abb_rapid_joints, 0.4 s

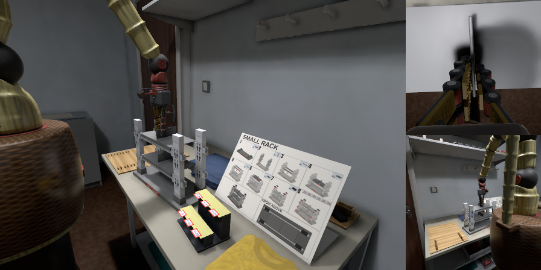R joints 5 6 43 98 0 33 -11, 511 -40 268, 0 0 -100, 10 -99 0, 6. Torso joints 422. Base. Camera 162 -830 514, 56 78 -29, 81 -58 1
MoveAbsJ [4.9,5.6,43.5,97.7,0.0,33.2,-10.8], vmax, fine, tool0;
g_MoveTo 5.8;
Set_torso [422.0];
Set_base [0.0,0.0,0.0];

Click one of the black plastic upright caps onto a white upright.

MoveAbsJ [4.9,5.5,43.6,97.8,0.0,33.0,-10.8], vmax, fine, tool0;
g_MoveTo 26.0;
